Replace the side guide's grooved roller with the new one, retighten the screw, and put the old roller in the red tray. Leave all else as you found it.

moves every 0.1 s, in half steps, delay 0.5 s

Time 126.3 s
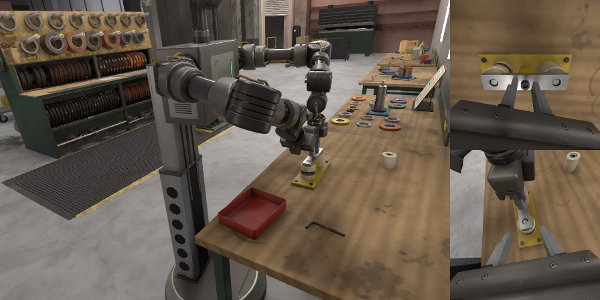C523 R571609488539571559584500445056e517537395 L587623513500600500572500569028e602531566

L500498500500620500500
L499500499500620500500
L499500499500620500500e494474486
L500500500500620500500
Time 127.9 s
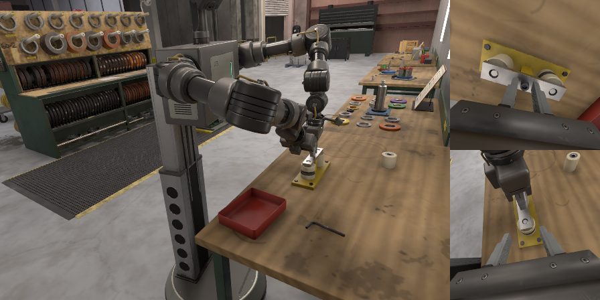C523 R571609488539571559584500445056e517537395 L587623513500600500446500416028e599516560

L499500501500620500500e503504506
L500500500500620500500e501502501
L500500500501620501500
L500500500501620501500e501504501
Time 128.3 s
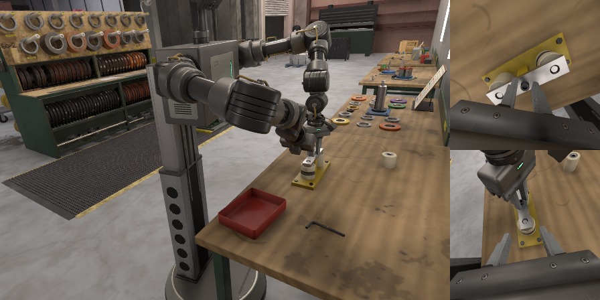C523 R571609488539571559584500445056e517537395 L587623513500600500401500483028e598513558

L500500500500618500500
L500500500500612500500
L500500500500582500500
L500500500500546500473
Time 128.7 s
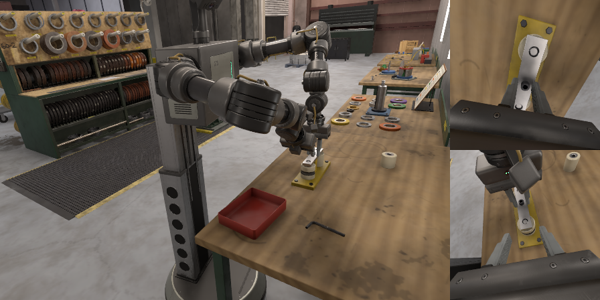C523 R571609488539571559584500445056e517537395 L587623513500600500422500562028e598514559

L499500501500518500500
L499500501500508500500
hold
hold
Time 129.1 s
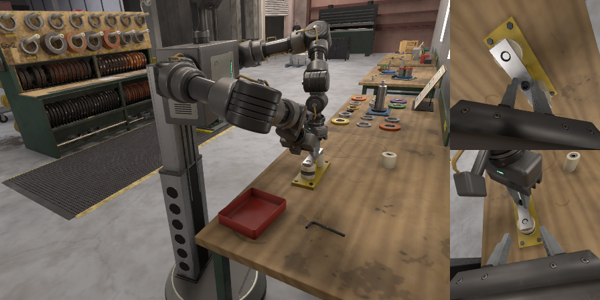C523 R571609488539571559584500445056e517537395 L587623513500600500481500598028e597513558

hold
hold
hold
L500500500500454500500
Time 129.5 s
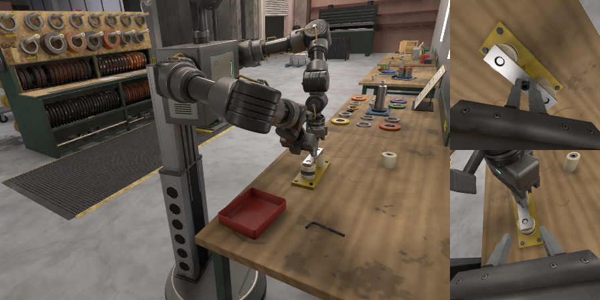C523 R571609488539571559584500445056e517537395 L587623513500600500503500600015e597512557

L500498500500408500500
L500498500499382501500
L500498500500380500500e508518512
L499498499500380500500
L500498497500380500500
L500498497499380499500
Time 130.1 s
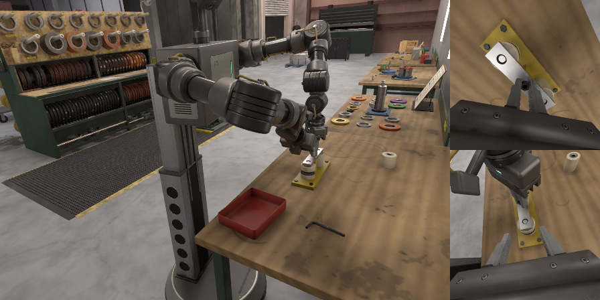C523 R571609488539571559584500445056e517537395 L587623513500600500494500600015e597512558

L501498499499380499500
L501498499500380500500e506520511
L501498499500382500500
L501498499499380499500
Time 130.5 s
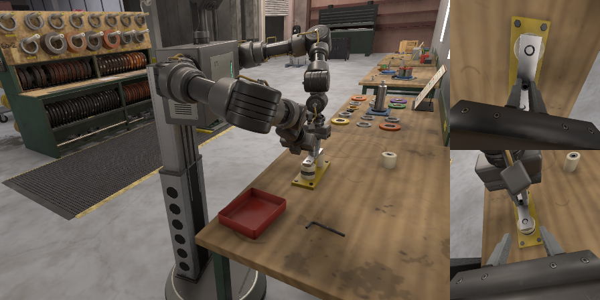C523 R571609488539571559584500445056e517537395 L587623513500600500422500563015e599517560

L501498499499378499500
L501498499500380500500e502516504
L501498499500380500500
L501498499501380499500
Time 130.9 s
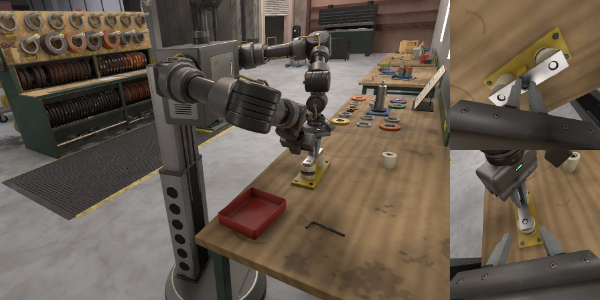C523 R571608488539571559584500445056e517537395 L587623513500600500403500475015e600522563

L501498499501382499500e503514503
Re500502500 L501498499500380500500e499498499
L503498500500380500500
L503498500501380499500e498492496
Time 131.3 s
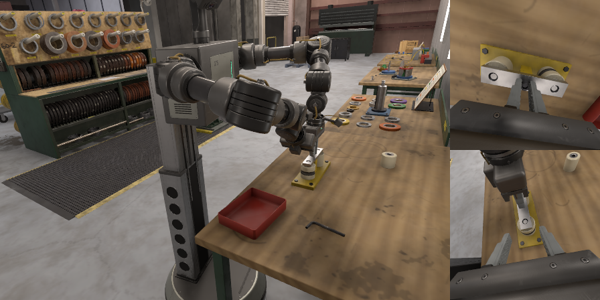C523 R571609488539571559584500445056e517537395 L587623513500600500445500416015e601526565

L503498500501380499500e500494497
L503498500500380500500
L503498500500378500500e500502503
Re501498501 L501498501500378500500e498490496
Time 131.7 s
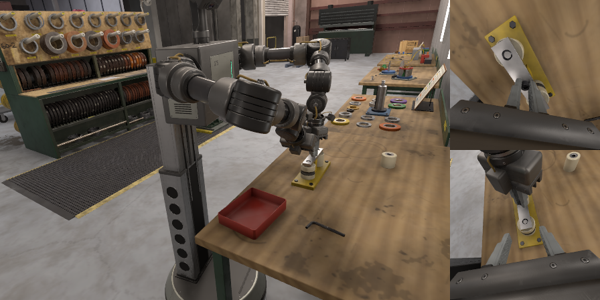C523 R571609488539571559584500445056e517537395 L587623513500600500525500403015e602529566

L501498501501378499500
Re500500500 L500498500501380499500e500506500
L500498500500386500500e500496500
L500500500500420500500
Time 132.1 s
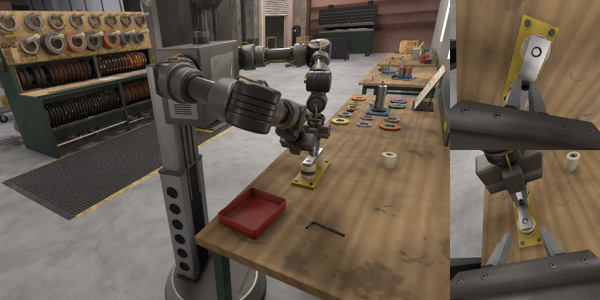C523 R571609488539571559584500445056e517537395 L587623513500600500593500462015e602529566

L500500500500456500512
L500500500500482500500
L500500500500492500500
hold
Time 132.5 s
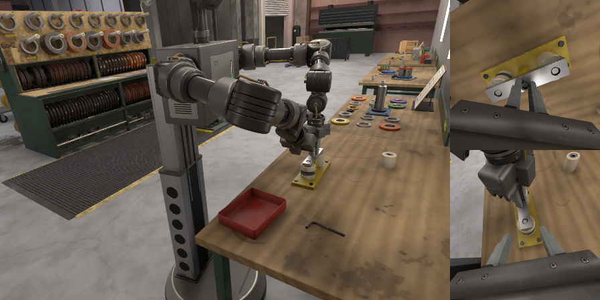C523 R571609488539571559584500445056e517537395 L587623513500600500590500544015e602529566

hold
hold
hold
L500500500500546500500e500486497
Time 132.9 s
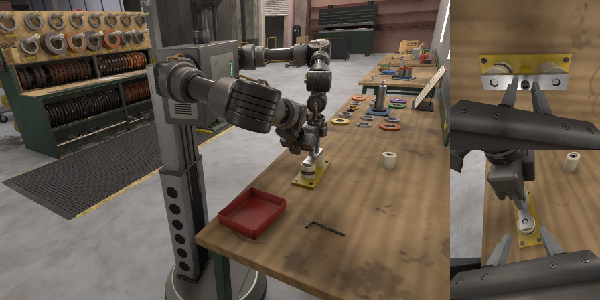C523 R571609488539571559584500445056e517537395 L587623513500600500572500569027e602529566

L500500500500592500500
L500498500500618500500
L499500501500620500500e495474490
L500500500500620500500
L500500500500620500500
L500498500500620500500
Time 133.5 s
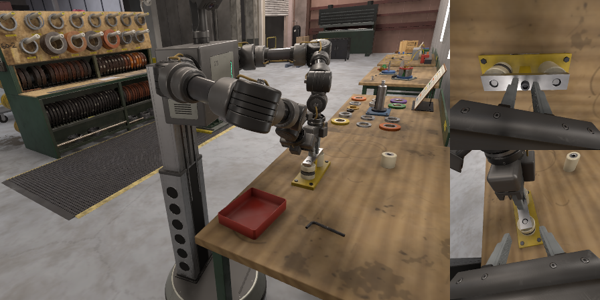C523 R571609488539571559584500445056e517537395 L587623513500600500578500562027e602529566

L499498501500620500500e494474489
L499500501500620500500
L500500500500620500500
L500500500500620500500e491474486
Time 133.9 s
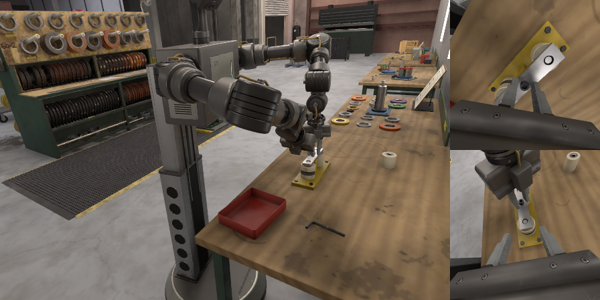C523 R571609488539571559584500445056e517537395 L587623513500600500599500485027e601524564

L500500500500620500500
L500500500500620500500
L500500500500620500500
L500498500500618500500e499494499
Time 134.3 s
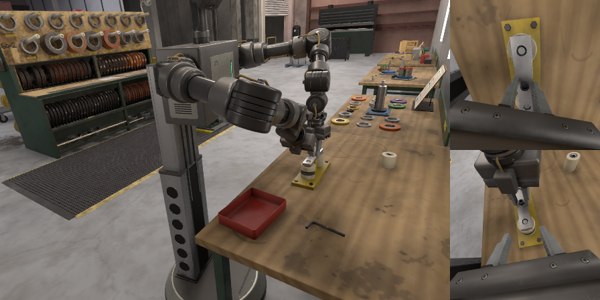C523 R571609488539571559584500445056e517537395 L587623513500600500555500416027e600519562

L500500500500618500500
L500500500500620500500e503504506
L500500500500622500500
L499500501501620501500e501504501
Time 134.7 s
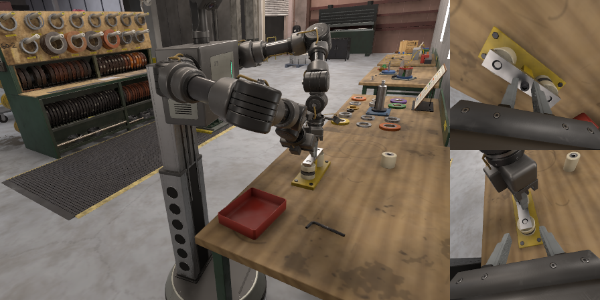C523 R571609488539571559584500445056e517537395 L587623513500600500474500403027e598514559

L500500500500622500500
L500500500500620500500e500500500
L500500500500620500500e500500500
L500500500501620501500
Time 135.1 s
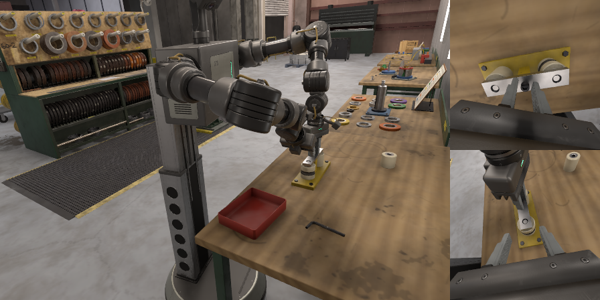C523 R571609488539571559584500445056e517537395 L587623513500600500417500444027e598513559

L500500500500620500500e503504506
L500500500500622500500
L499500501500614500500
L500500500500582500500
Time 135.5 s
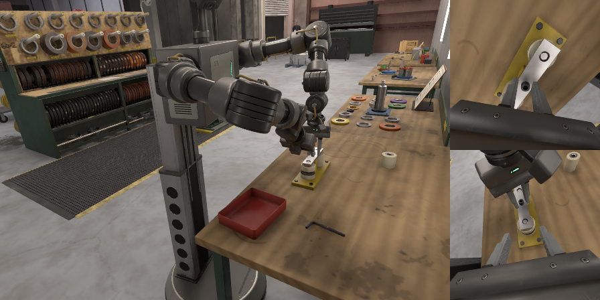C523 R571609488539571559584500445056e517537395 L587623513500600500403500525027e598513558

L500498500500544500473
L500500500501518501500
L499500501500508500500
hold
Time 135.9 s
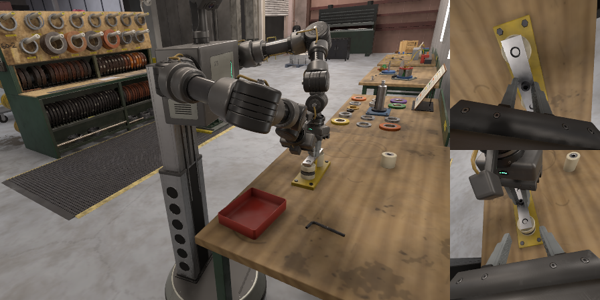C523 R571609488539571559584500445056e517537395 L587623513500600500463500593027e598514559

hold
hold
hold
hold
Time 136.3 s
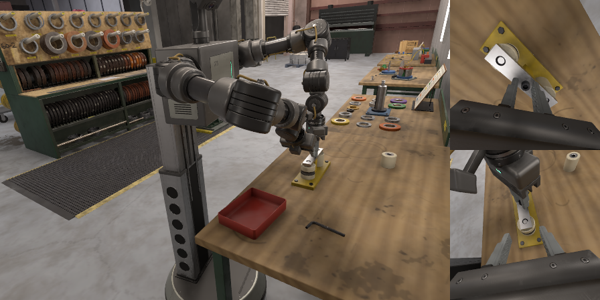C523 R571609488539571559584500445056e517537395 L587623513500600500501500600027e597512557

L499500499500454500500
L499500499500408500500
L499500499499380501500
L499500499499380501500
L499500499500378500500
L500500497500378500500
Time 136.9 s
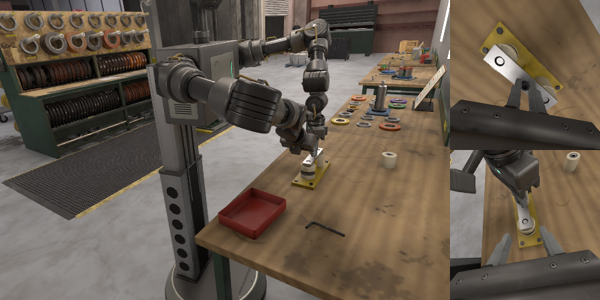C523 R571609488539571559584500445056e517537395 L587623513501600500503500600015e597511557

L500500497500378500500e508520512
L500500497499378499500
L500500497499380499500
L500500497499378499500
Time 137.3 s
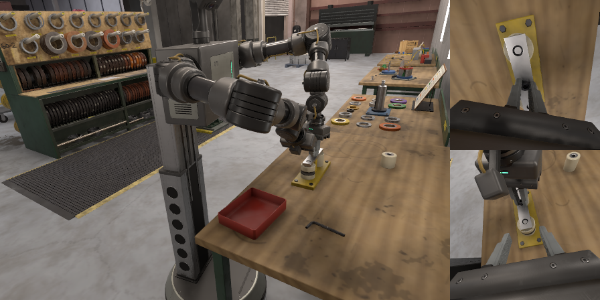C523 R571609488539571559584500445056e517537395 L587623513500600500437500578015e599516560

L501500499499380499500
L501500499499378499500e505518510
L501500499500378500500
L503500497500380500500
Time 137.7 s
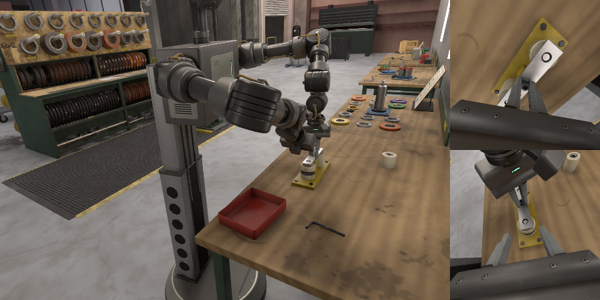C523 R571609489539571559584500445056e517537395 L587623513500600501400500506015e600521562

L503500497500380500500
Re501500501 L501500499500378500500e500506500
L503500500501380499500e500494497
L503500500501380499500
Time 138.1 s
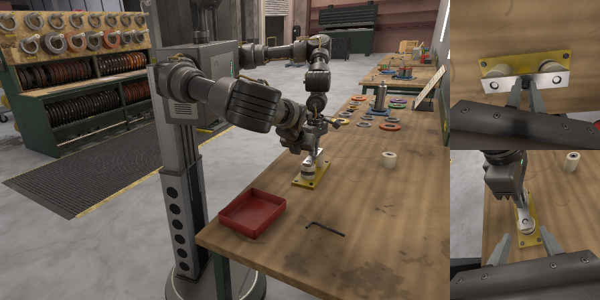C523 R571609488539571559584500445056e517537395 L587623513500600500422500438015e601525565

Re499500499 L503500500501380499500e500500500
L503500500500380500500e499496499
L503500500500382500500
L503500500500380500500e500494500
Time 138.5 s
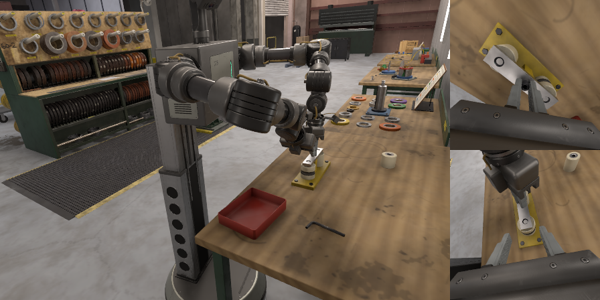C523 R571609488539571559584500445056e517537395 L587623513499600500504500400015e602529566

L501500501500380500500
L501500501501380499500e501500499
L501500501500380500500e499494499
L501500501500388500500
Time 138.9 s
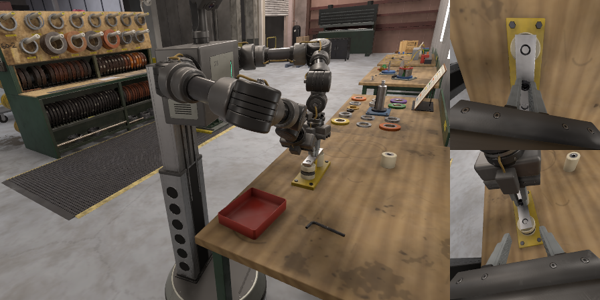C523 R571609488539571559584500445056e517537395 L587623513500600500570500429015e602528566

L500500500500418500500
L500500500500454500512e501502501
L500500500500480500500
hold
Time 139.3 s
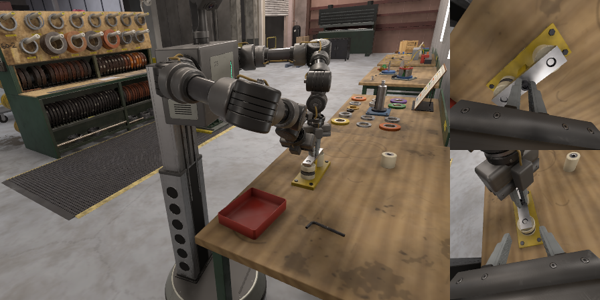C523 R571609488539571559584500445056e517537395 L587623513500600500599500515015e602529566

L500500500500498500500
hold
hold
L499500501
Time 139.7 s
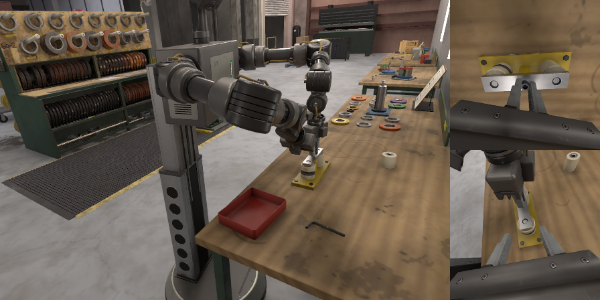C523 R571609488539571559584500445056e517537395 L587623513500600500574500567019e602529566

hold
hold
hold
L500500500500546500500
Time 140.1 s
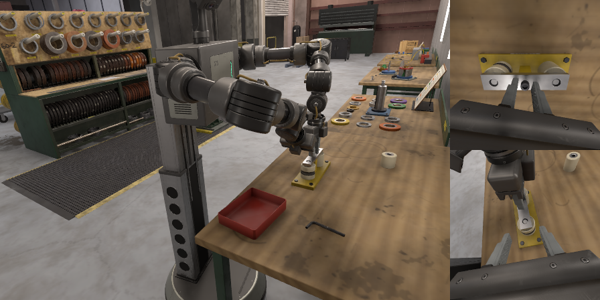C523 R571609488539571559584500445056e517537395 L587623513500600500572500569027e602529566

L500500500500592500500
L500498500500616500500e497476492
L500498500500620500500
L499500499500622500500
L499500499500620500500e495476490
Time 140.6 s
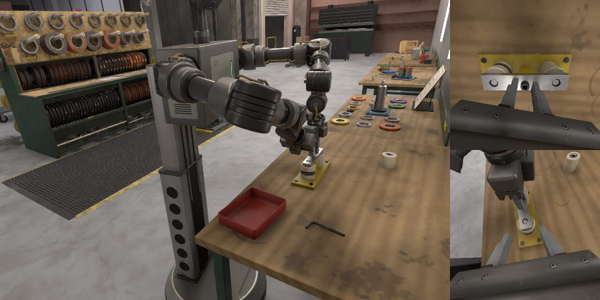C523 R571609488539571559584500445056e517537395 L587623513500600500572500569027e602529566

L500500500500620500500
L501500501500620500500
L499500501500620500500e492474488
L499500501500620500500
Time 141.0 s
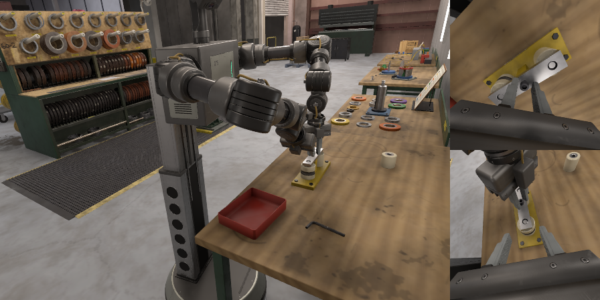C523 R571609488539571559584500445056e517537395 L587623513500600500599500516027e601525565

L500500500500620500500
L500500500500620500500
L500500500500620500500e491474486
L500500500500618500500
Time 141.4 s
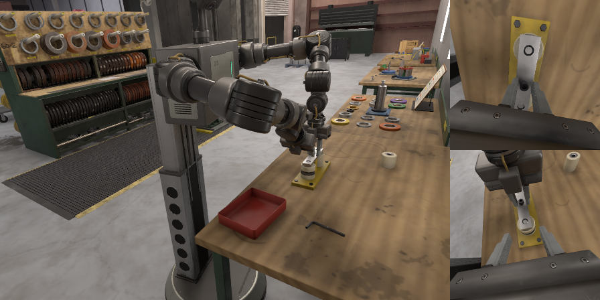C523 R571609488539571559584500445056e517537395 L587623513500600500571500430027e600521563

L500498500500620500500e495488493
L499500499500622500500
L500500500500620500500e503500506
L501500501500620500500e503502506
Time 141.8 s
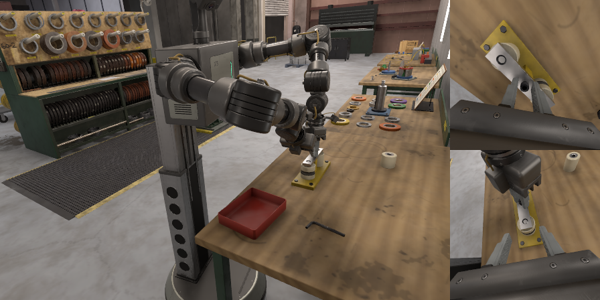C523 R571609488539571559584500445056e517537395 L587623513500600500505500400027e599516560

L499500501500620500500
L500500500500622500500e500500500
L500500500500620500500
L500500500500618500500e505508507
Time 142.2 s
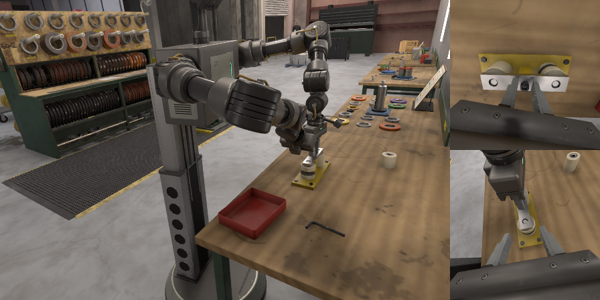C523 R571609488539571559584500445056e517537395 L587623513500600500423500436027e597513558

L500500500500618500500
L500500500501620501500e501504501
L500500500501620501500e500502500
L500500500500612500500
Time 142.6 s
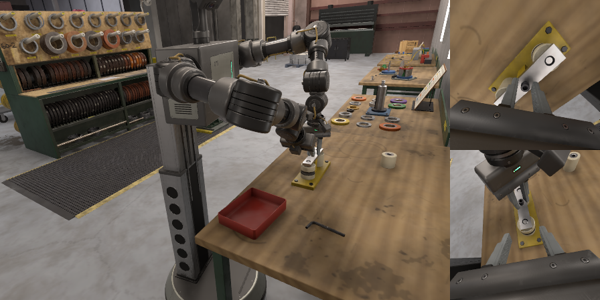C523 R571609488539571559584500445056e517537395 L587623513500600500401500515027e597513558

L500500500500580500500
L499500501500546500473
L499498501500520500500
hold
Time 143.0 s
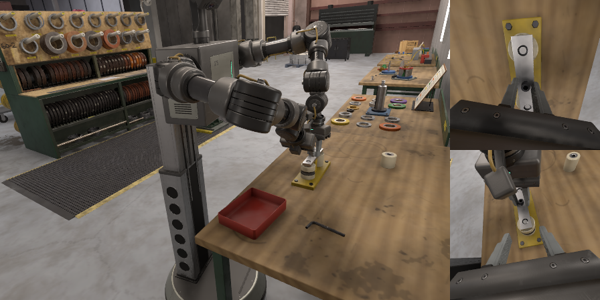C523 R571609488539571559584500445056e517537395 L587623513500600500436500577027e598513558

L500500500500502500500
hold
hold
hold
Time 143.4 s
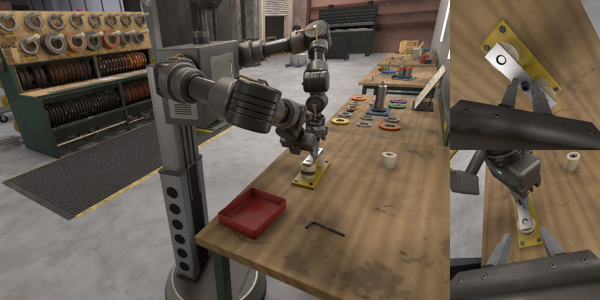C523 R571609488539571559584500445056e517537395 L587623513500600500499500600027e597513558

hold
L500500500500458500500
L500500500500414500500
L500500500500390500500
L500500500500388500500
L499500499500390500500e506518508
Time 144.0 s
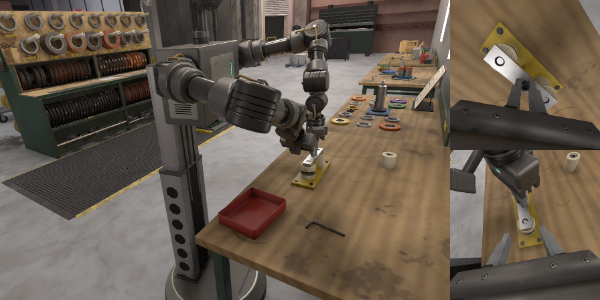C523 R571609488539571559584500445056e517537395 L587623513500600500503500600015e597512558

L500500497500388500500
L500500497499390499500
L500500497499388499500
L501500499500388500500
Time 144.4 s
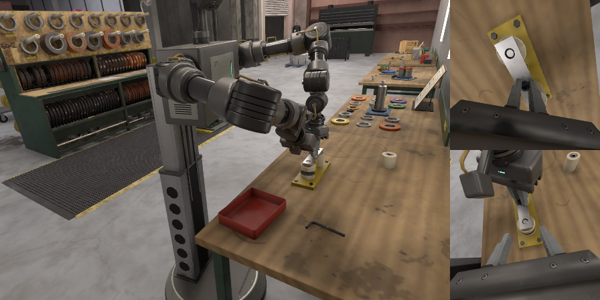C523 R571609488539571559584500445056e517537395 L587623513500600500457500591015e598515560

L501500499499388499500
L501500499499388499500e505516510
L501500499499390499500
L501500499500390500500
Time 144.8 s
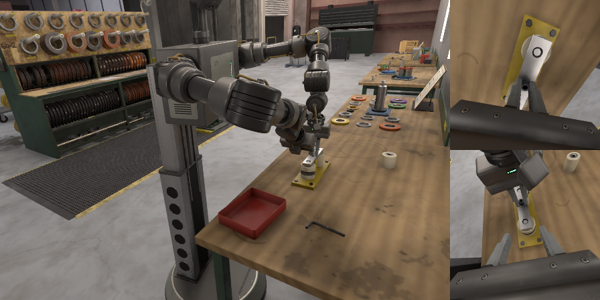C523 R571609488539571559584500445056e517537395 L587623513500600501406500535015e600519562

L501500499500388500500
L501500499499388499500
L501500499500390500500
Re500500500 L501500499500390500500e499502499
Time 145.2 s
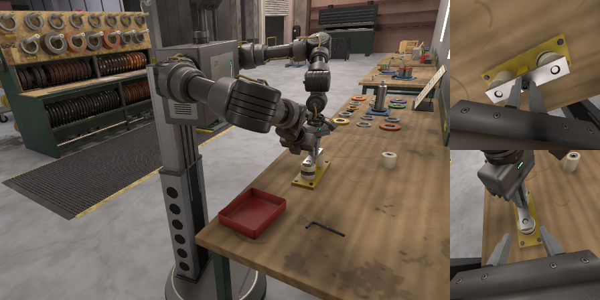C523 R571609488539571559584500445056e517537395 L587623513500600500408500460015e601524564

L501500499501388499500e500488494
L503500500501388499500
Re501500501 L503500500500388500500e500500500
L503500500500388500500e500494500
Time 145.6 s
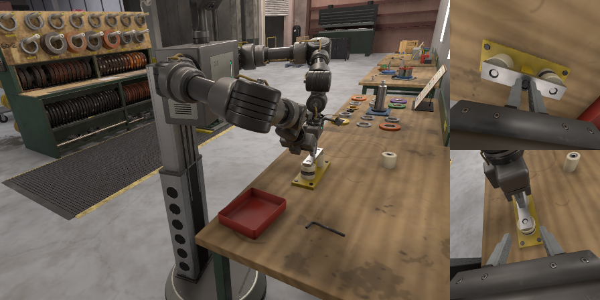C523 R571609488539571559584500445056e517537395 L587623513500600500463500407015e602528566

L503500500501390499500
L503500500501388499500e500498497
L501500501500394500500e499494499
L501500501500424500500
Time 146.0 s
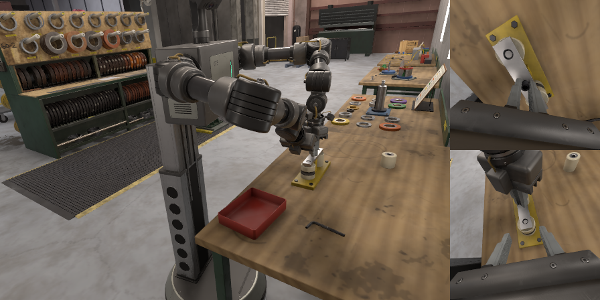C523 R571608488539571559584500445056e517536395 L587623513500600500537500407015e602529566

L501500501500458500512
L500500500500480500500
L500500500500492500500
hold
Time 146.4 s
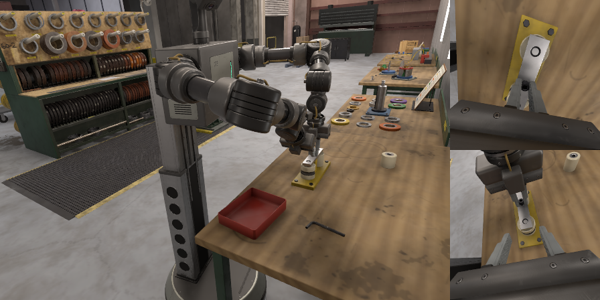C523 R571608488539571559584500445056e517537395 L587623513500600500592500460015e602529566

hold
hold
hold
L501474501
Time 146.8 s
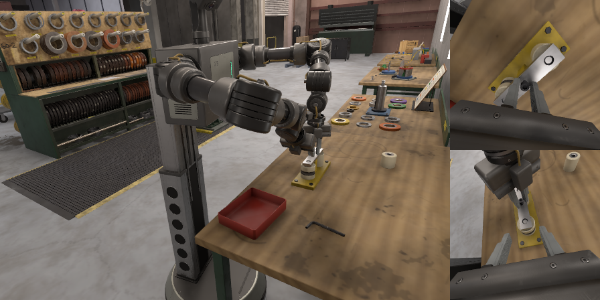C523 R571609488539571559584500445056e517537395 L587623513500600500600500497027e602528566

L500450503496502499510e499452510
L502448510487508499500e507452542
R502502507 L502466518477516498519e513474572
R521518533 L505478527472522498500
